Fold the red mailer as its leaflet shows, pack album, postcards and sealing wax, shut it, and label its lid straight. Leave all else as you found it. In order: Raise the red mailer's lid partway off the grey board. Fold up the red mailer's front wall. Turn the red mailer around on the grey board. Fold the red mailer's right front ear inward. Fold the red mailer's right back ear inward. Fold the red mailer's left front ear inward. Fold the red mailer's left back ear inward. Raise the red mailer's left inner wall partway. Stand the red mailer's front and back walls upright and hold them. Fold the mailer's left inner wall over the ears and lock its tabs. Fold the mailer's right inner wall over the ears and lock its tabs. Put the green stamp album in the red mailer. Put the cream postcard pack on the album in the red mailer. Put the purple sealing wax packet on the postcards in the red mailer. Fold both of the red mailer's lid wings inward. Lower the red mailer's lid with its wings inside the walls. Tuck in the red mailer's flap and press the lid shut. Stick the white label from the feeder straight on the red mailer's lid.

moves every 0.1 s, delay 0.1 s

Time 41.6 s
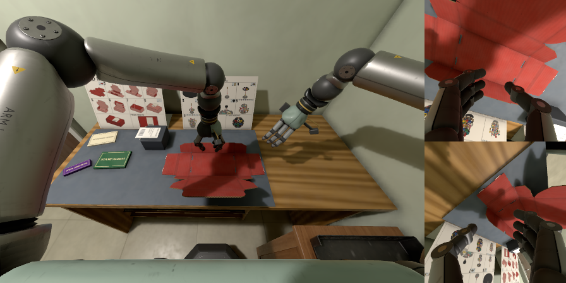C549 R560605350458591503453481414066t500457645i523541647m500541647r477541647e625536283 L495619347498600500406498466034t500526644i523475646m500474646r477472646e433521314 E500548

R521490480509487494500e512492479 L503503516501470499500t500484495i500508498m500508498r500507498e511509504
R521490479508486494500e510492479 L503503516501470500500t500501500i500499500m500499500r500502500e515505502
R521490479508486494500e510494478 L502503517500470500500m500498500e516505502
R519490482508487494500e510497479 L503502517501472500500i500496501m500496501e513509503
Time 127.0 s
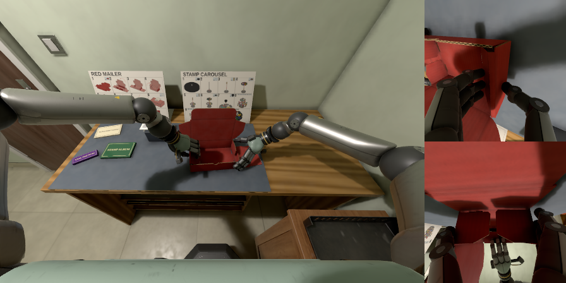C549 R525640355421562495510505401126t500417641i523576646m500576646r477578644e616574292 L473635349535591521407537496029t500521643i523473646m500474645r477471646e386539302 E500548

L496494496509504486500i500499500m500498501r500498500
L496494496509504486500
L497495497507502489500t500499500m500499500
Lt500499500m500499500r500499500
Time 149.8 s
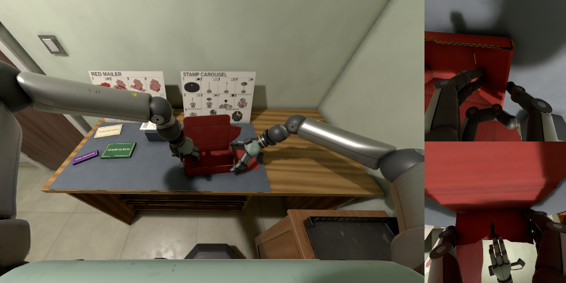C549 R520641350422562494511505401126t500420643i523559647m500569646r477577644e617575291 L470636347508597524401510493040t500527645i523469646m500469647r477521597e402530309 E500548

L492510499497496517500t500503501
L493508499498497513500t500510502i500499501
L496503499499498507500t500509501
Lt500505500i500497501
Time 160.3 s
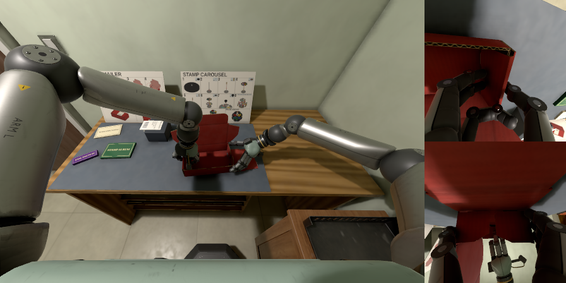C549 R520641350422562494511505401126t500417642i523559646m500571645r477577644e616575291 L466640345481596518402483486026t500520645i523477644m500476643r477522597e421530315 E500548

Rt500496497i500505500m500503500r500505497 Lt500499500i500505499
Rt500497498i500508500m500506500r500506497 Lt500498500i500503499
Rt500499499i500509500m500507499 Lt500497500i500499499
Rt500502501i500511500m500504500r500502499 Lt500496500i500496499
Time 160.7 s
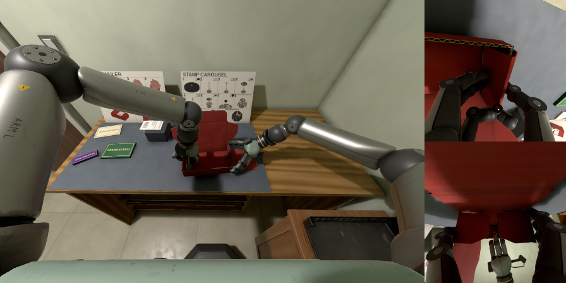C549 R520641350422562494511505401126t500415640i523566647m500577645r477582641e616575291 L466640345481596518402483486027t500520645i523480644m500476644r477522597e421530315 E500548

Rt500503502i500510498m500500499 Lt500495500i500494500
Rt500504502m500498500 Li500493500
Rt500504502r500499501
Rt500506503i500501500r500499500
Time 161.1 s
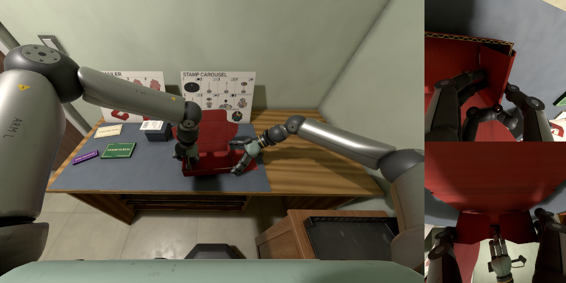C549 R520641350422562494511505401126t500417640i523577645m500578644r477584641e617575291 L466640345480596518402483486025t500518646i523473643m500476644r477522597e421530315 E500548

Rt500510505i500496502m500497502r500496502 Lt500503499i500504501m500501500
Rt500518508i500491504m500492504r500491504 Lt500504498m500501499
Rt500528509i500485505m500486505r500486506 Lt500505497m500502499
Rm500486504 Li500504500
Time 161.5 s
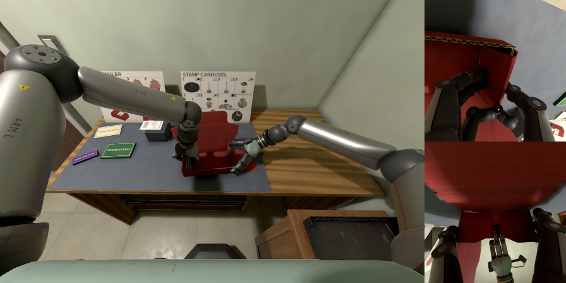C549 R520640350421562495511506401126t500424644i523572647m500575646r477580642e617575291 L466640345481596518402483486027t500521645i523475644m500476643r477522597e421530315 E500548

Rt500515505i500493502m500491503r500493503 Lt500500498i500504499m500500501
Rt500507503i500499500r500495503 Lt500495499i500504499m500499500
R499500499499500500500t500502501i500503499m500498501r500496502 Lt500490500
Rt500499500i500504498m500500501r500496502 Lt500487501
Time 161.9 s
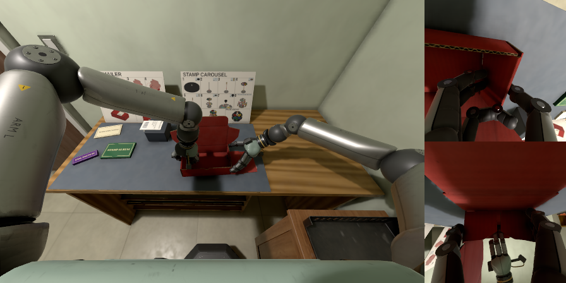C549 R520640350421562495511506401120t500432648i523563650m500569648r477578644e617575291 L466640346481596518402483486029t500524644i523477644m500477643r477522597e421530315 E500548

Rt500498499i500505498m500501500r500497501 Li500501500
R498500499t500498499m500501500
R498500499t500498499i500503499m500502499r500498501 Li500499500
Rt500498499 Li500498500
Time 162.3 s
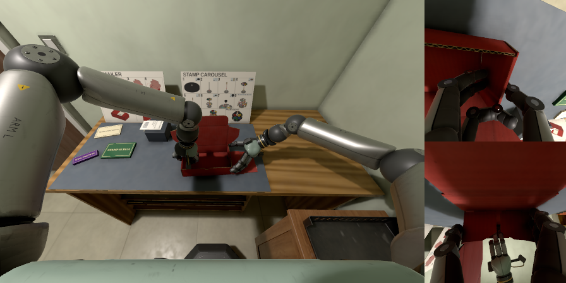C549 R520640350421562494512505401123t500429647i523568648m500570648r477578644e616575291 L466640346480596518403483486025t500519646i523477644m500476643r477522597e421530316 E500548

Rt500498499i500502499m500502499r500499501 Li500497500
Rt500499500r500499501
Li500499500
Ri500501500r500498501 Li500501500
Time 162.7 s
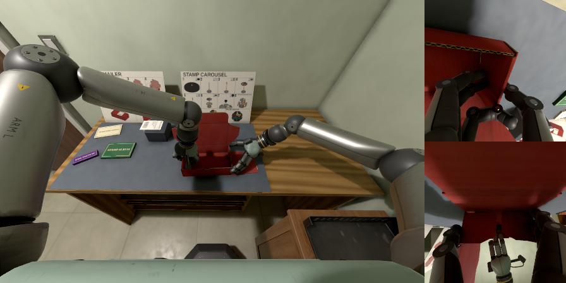C549 R520641350422562494512505401126t500427646i523570647m500572647r477581643e616575291 L466640346480596518403483486023t500517646i523474644m500476643r477522597e421530315 E500548

Rt500498499i500502500m500503500r500501500
Rt500496498i500508497m500510496r500502499
Rt500494497i500509497m500514494r500502499
Rt500497499i500508497m500516491
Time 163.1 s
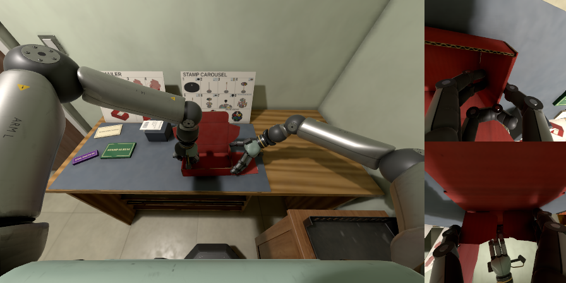C549 R520641350421562494512505401126t500424645i523575646m500578645r477584642e616575291 L466640346480596518402483486023t500516646i523475644m500476643r477522597e421530315 E500548

Rt500500501i500505498m500509495r500497501 Li500502500
Rt500502501m500499500r500494502 Li500504500
Rt500504501m500494503r500492503 Li500506499
Rt500506501m500493504r500491504 Li500507499
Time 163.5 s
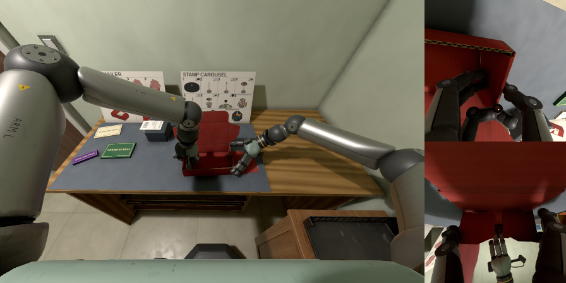C549 R520641350421562494512505401126t500422644i523581643m500587640r477583642e616575291 L466640346480596518402483486022t500515646i523475644m500476643r477522597e421530315 E500548

Rt500503500r500492504 Li500508498
Rt500501499r500494504
Rr500494504
hold
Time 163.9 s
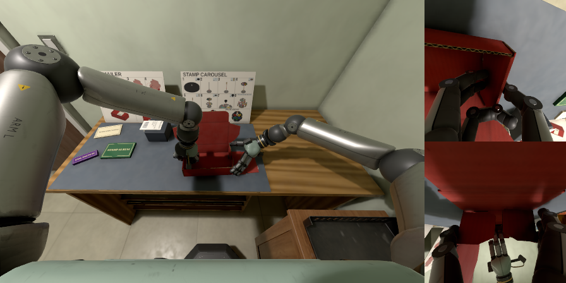C549 R520641350421561494512505401126t500425644i523581643m500582643r477581643e616575291 L466640346481596518402483486022t500515646i523480644m500476643r477522597e421530315 E500548

Rr500496503
hold
R498499499
R496499498
R494499498
R494500498
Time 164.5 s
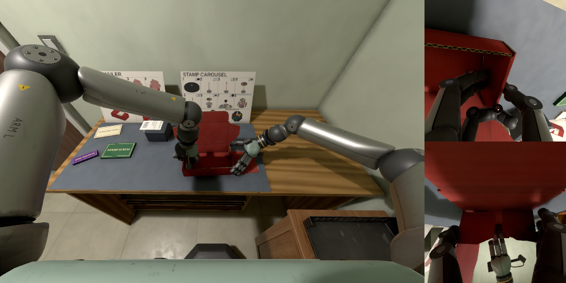C549 R520641350421561494512505401126t500425643i523581643m500582644r477583643e616575291 L466640346480596518402483486022t500515646i523480643m500476643r477522597e421530315 E500548

R495500498
hold
R496499499
hold
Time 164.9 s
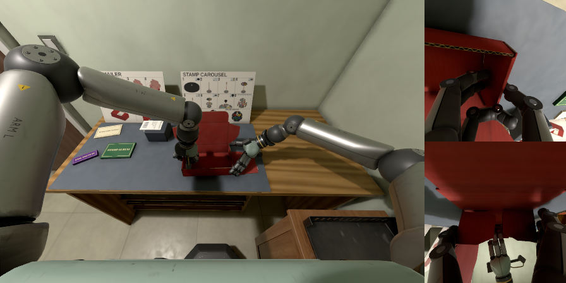C549 R519641349421561493512505401126t500424643i523581643m500582644r477583643e616575291 L466640346480596518403483486022t500516646i523481643m500476643r477522597e421530315 E500548

Rt501500500i500501500m500502499r500501499 Li500495501
Ri500504498m500504498r500504498 Li500490501
Ri500504498r500505498 Li500487502
Li500487501
Rm500501499r500497502 Li500494501m500501501
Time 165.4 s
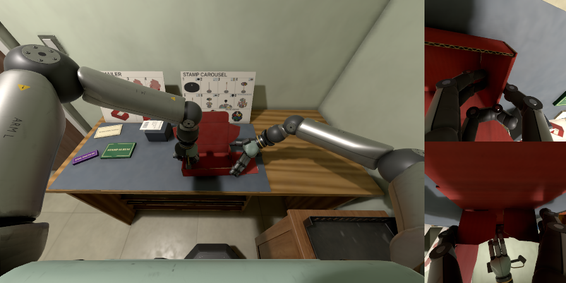C549 R518641349421561494512505401126t500424643i523583642m500584642r477588640e616575291 L466640346480596518402483486022t500516646i523475644m500476643r477522597e421530315 E500548

Rr500499500 Li500504500
hold
hold
hold
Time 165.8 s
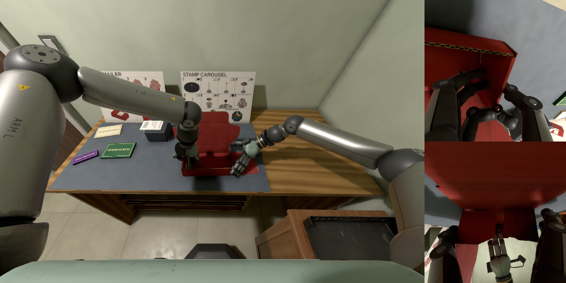C549 R518640349421561493512505401126t500424643i523585641m500585641r477591639e616575292 L466640346480596518402483486022t500516646i523471645m500476644r477522597e421530316 E500548

hold
L499500499500501500500
L498500499500503500500
L498500498500504500500
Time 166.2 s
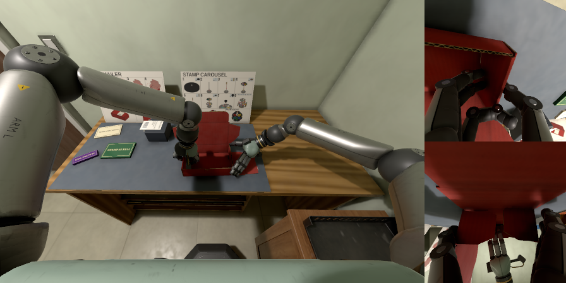C549 R518640349421561493512505401126t500424643i523585641m500585641r477590639e616575292 L466640346481596519402483487022t500516646i523473645m500476644r477522597e421530315 E500548

L498500498500504500500
hold
L499500499
L499500499
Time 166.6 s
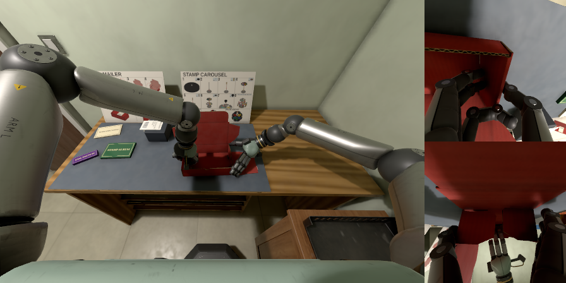C549 R518640349421561493512505401126t500424643i523585641m500585641r477590640e616575292 L465640345481596519402483491021t500515646i523473645m500476644r477522597e420529315 E500548

hold
Lt500501500i500494500m500491500
Lt500501500i500490500m500489500
Li500489500m500489500
Rr500501499 Lt500499500i500489499m500495500
Li500494499m500500499
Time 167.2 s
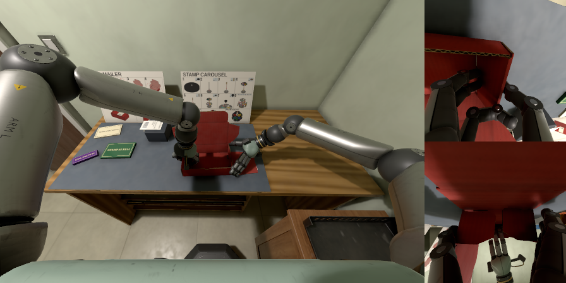C549 R518640349421561493512505401126t500424643i523585641m500585641r477589640e616575292 L465640345481596519402483491032t500517646i523465645m500467644r477522597e420530315 E500548

Li500501500m500502500
Li500507500m500504500
Li500508501m500506501
Lm500508500
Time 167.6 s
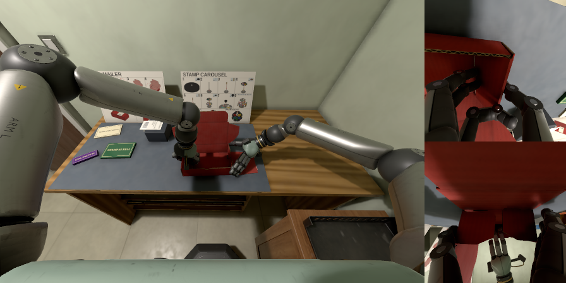C549 R518640349421561493512505401126t500424643i523585641m500585641r477589640e616575291 L465640345481596519402483491033t500517646i523462644m500466644r477522597e420530315 E500548

Li500508500m500507500
Li500508500m500504499
Li500503500m500500499
Li500500499m500496499
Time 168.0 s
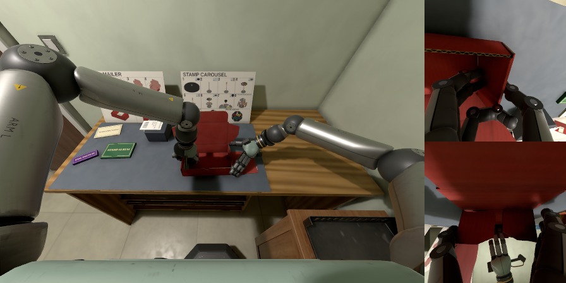C549 R518640349421561494512505401126t500424643i523585641m500585641r477589640e616575291 L465640345481596519402483491027t500517646i523469645m500472644r477522597e420530315 E500548

Li500497499m500495500
Lt500489498i500507502m500507502
Lt500482496i500507503m500507503
Lt500480494m500507502
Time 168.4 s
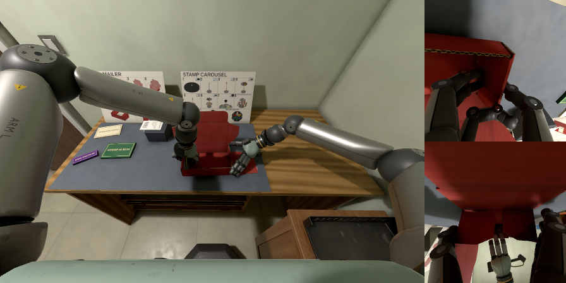C549 R518640349421561494512505401126t500424643i523585641m500585641r477589640e616575291 L465640345481596519402483491029t500516646i523469645m500470644r477522597e420530315 E500548

Lt500479492m500509500
Rr500497502 Lt500479490m500511499
hold
Lt500485490i500502500
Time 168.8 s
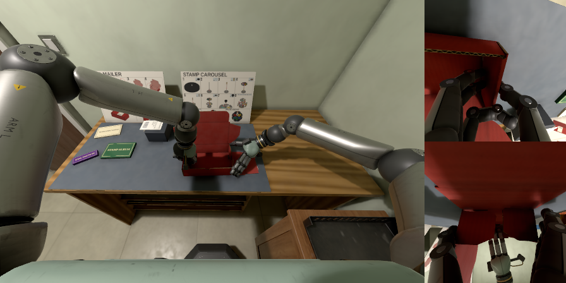C549 R519641349421561493512505401126t500424643i523585641m500585641r477590639e616575291 L464640345481596519402482491012t500507645i523474648m500477647r477522597e420530315 E500548

hold
hold
hold
hold
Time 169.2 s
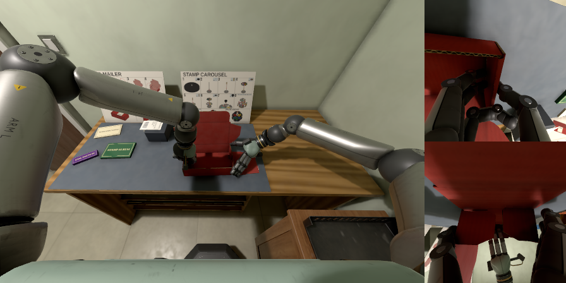C549 R519641349421561493512505401126t500424643i523585641m500585641r477590639e616575291 L464640345481596519402482491007t500505643i523476648m500479647r477522597e420530315 E500548

L502500499501502494500t500506502
L500501499501503490500t500511504
L499502498501502493500t500514505
L498505498t500511504
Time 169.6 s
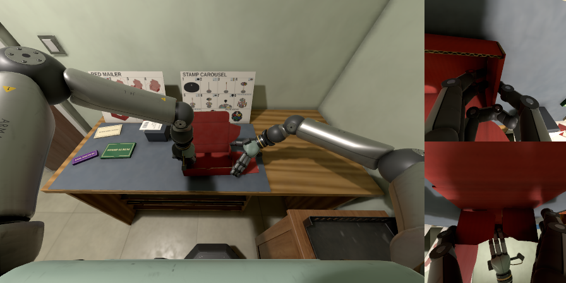C549 R518641349421561493512505401126t500423643i523585641m500585641r477590640e616575291 L464641345488597520401489493011t500510645i523476648m500481647r477522597e413530314 E500548

Rt500502501r500498501 L499506499t500504501
L499506499t500496499r500499502e501502501
L497507499499500500500e501503501
L497508498e501506502
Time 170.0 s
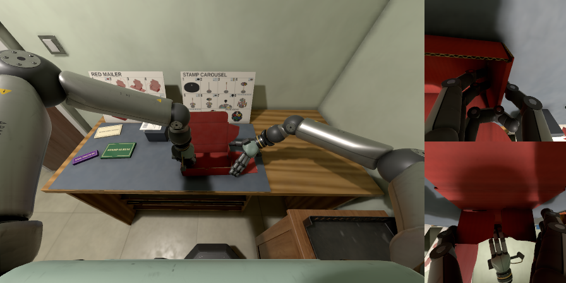C549 R518641350421561494512505401126t500423643i523585641m500585641r477587641e615575292 L465642346490597521401491494016t500518648i523476648m500484646r477523594e412531314 E500548

Rr500501500 Lt500487495r500497506e501506502
Lt500484494
L497507498t500484494
Lt500484493r500497507
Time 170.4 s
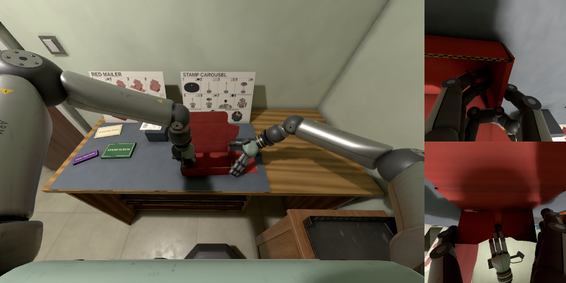C549 R518641350421561494512505401126t500424643i523585641m500585641r477587641e615575292 L465642346490597521401491494013t500515647i523476648m500484646r477522592e413531314 E500548

Rr500499500 Lt500484493
Lt500484492
hold
L499507498
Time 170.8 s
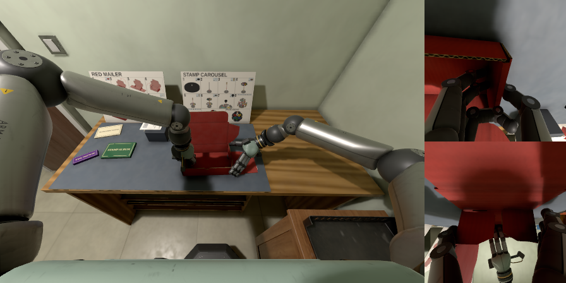C549 R518641350421562494511505401126t500424643i523585641m500585641r477586641e616575292 L464642346489597522401491494011t500512646i523476648m500484646r477521593e413531314 E500548

L499508498
L500510498
L500511498
L500513498
L500514498
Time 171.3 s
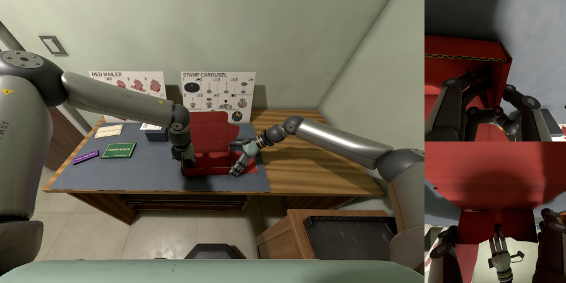C549 R518641350421562494511505401126t500424643i523585641m500585641r477586641e616575292 L464643346489597522401491494011t500512646i523476648m500484646r477521591e413532315 E500548

L499515498r500500504
L499515498r500499504
Lt500487494
Lr500498506
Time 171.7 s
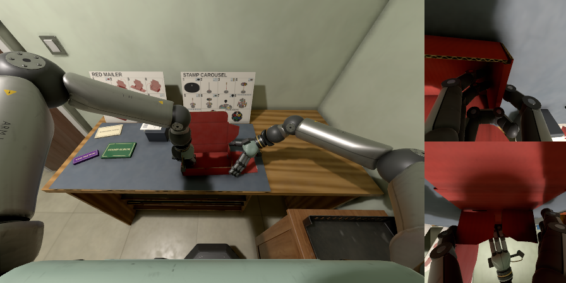C549 R518641350421562494511505401126t500424643i523585641m500585641r477586641e616575293 L464643347489597522401490494011t500513645i523476648m500484646r477521588e413532315 E500548

Lr500497507
Lr500497510
L499509497498500498500r500497510
L499504497498500497500r500496511
L499500498
